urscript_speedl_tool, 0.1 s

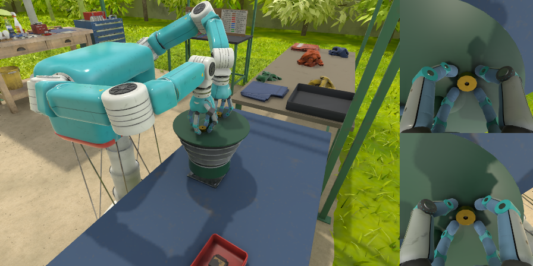R 13 413 679, 3 100 1, -89 2 45, 38, tips 0 -26 123, 25 0 123, 0 26 123, -25 0 123. L 78 413 788, -1 100 1, 44 0 90, 38, tips 0 26 123, 26 0 123, 0 -25 123, -26 0 123. Base. Camera 679, 1 54 84, 100 -1 0

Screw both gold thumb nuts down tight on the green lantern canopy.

speedl(in_tool([0.000, -0.005, -0.004, 0.00, 0.00, 0.19]), a=5) # right
rq_move(196) # right
set_thumb([0.000, 0.009, 0.000]) # right
set_index([0.000, 0.000, 0.000]) # right
set_middle([0.000, 0.000, 0.000]) # right
set_ring([0.000, 0.000, 0.000]) # right
speedl(in_tool([0.001, 0.003, -0.002, 0.00, 0.00, 0.19]), a=5) # left
rq_move(200) # left
set_thumb([0.000, 0.000, 0.000]) # left
set_index([0.000, 0.000, 0.000]) # left
set_middle([0.000, 0.000, 0.000]) # left
set_ring([0.000, 0.000, 0.000]) # left
set_base([0.000, 0.000, 0.00])
